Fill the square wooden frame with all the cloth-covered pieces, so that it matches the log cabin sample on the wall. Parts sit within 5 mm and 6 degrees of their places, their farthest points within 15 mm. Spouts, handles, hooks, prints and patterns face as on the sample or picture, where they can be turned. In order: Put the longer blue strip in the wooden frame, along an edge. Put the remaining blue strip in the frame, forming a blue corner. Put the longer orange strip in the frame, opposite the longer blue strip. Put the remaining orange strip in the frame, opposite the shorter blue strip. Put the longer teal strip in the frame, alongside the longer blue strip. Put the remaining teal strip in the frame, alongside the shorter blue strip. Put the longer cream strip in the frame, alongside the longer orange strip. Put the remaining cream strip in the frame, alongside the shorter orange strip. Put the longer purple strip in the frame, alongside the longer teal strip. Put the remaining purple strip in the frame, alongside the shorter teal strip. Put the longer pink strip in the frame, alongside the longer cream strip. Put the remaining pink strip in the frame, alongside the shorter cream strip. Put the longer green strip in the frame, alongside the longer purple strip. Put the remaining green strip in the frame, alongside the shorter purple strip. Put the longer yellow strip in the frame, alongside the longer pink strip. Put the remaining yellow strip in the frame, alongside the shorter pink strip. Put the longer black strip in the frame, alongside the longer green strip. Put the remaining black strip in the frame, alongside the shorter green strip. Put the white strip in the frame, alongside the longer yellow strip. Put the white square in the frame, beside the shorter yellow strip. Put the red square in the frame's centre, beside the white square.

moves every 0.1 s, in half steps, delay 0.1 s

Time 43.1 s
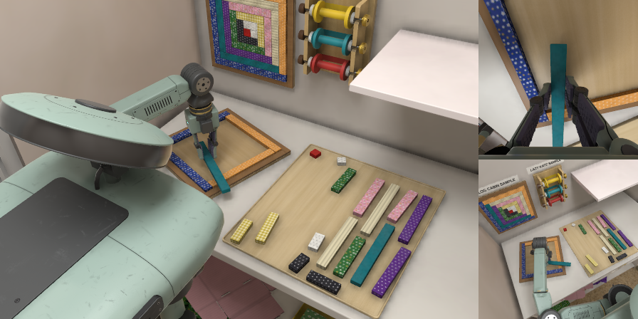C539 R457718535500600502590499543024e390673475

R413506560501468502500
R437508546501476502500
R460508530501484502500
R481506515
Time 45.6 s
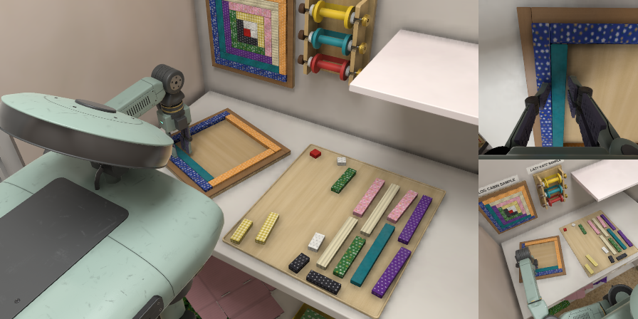C539 R441724544500600500579500561033e387676473

R500490500
R502478496500502500500
R517470486500506500500
R537472472500510500500
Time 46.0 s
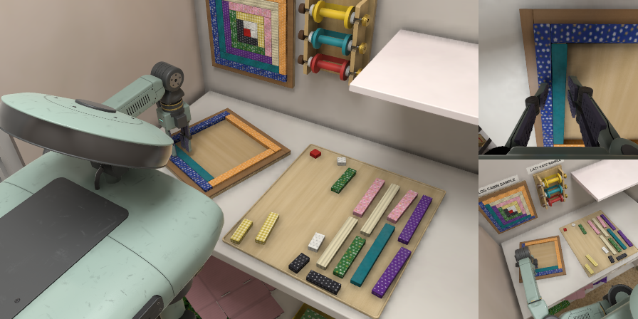C539 R442721543500600500580500559034e387674473

R567480453500518500500
R588488437500524500500
R601494425499530498500e519496516
R605498420499530498500e525496522
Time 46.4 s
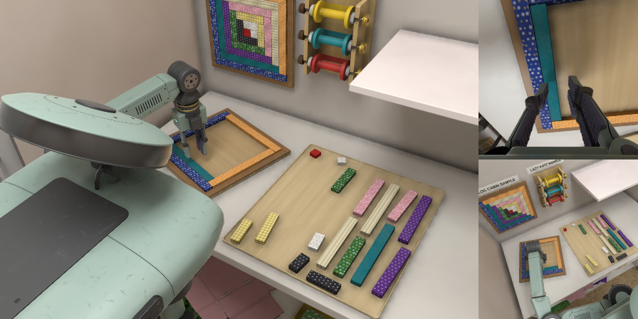C539 R462717528500600500590500543034e390672474

R609500419499530498500e534494528
R610500419500530500500e543490534
R611500418500532500500
R610500416497532499500
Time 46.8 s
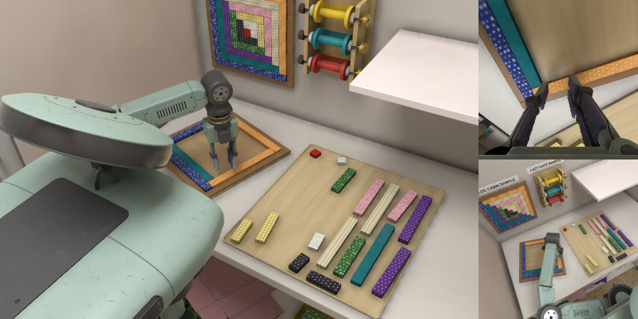C539 R482717514500600501597500524034e399669481

R608500418497530499500
R608500420499530498500
R606500422499530498500
R608500420499530498500
